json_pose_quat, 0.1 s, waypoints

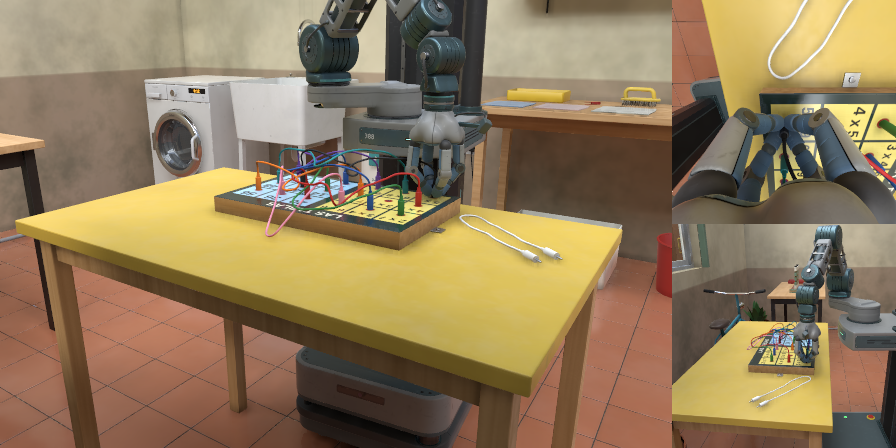R 334 203 54, 1 0 -100, 63 -78 0, 6, tips 0 -12 156, 12 0 156, 0 13 156, -13 0 156. Base. Camera 1447 556 349, -84 -44 -31, -46 89 -1
{"arm": {"position": [0.334, 0.203, 0.054], "rotation": [0.000, -0.943, -0.332, -0.004], "gripper": 0.006, "thumb": [0.000, -0.012, 0.156], "index": [0.012, 0.000, 0.156], "middle": [0.000, 0.013, 0.156], "ring": [-0.013, 0.000, 0.156]}, "base": [0.000, 0.000, 0.000]}

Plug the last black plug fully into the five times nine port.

{"arm": {"position": [0.334, 0.199, 0.046], "rotation": [0.001, -0.943, -0.334, 0.003], "gripper": 0.000, "thumb": [0.000, 0.002, 0.148], "index": [-0.011, 0.000, 0.142], "middle": [0.000, -0.011, 0.142], "ring": [0.010, 0.000, 0.142]}}
